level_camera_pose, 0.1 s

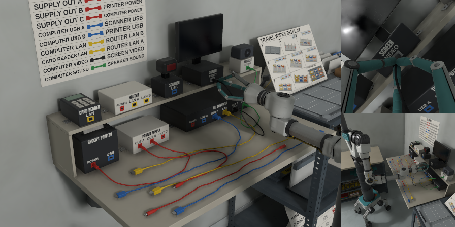R 198 584 1540, -64 0 77, 14 98 11, 3, tips 0 -10 199, 4 0 198, -10 3 201. Base. Camera 1621, 0 42 91, 100 1 0
R549646635436500577514598511003t500500500i500500500m500500500 B500500500

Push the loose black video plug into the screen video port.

R550646635436500577511599509000t500504499m505493497
